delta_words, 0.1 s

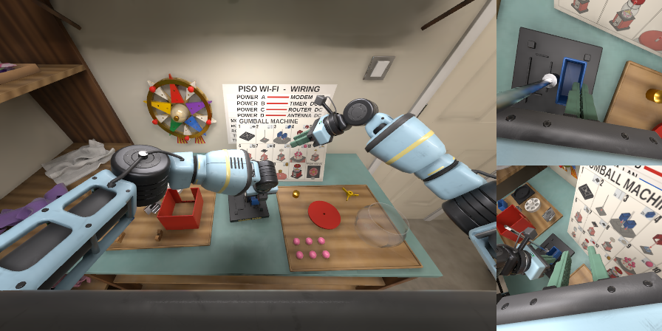R 172 353 491, -63 70 35, 49 0 87, 29. L 42 562 404, -4 94 33, 99 -1 14, 2. Base. Head 0 44. Camera 627, 0 70 72, 100 0 0

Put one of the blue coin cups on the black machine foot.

R down 1 L right 1 down 2 near 1 close 2 B500500500
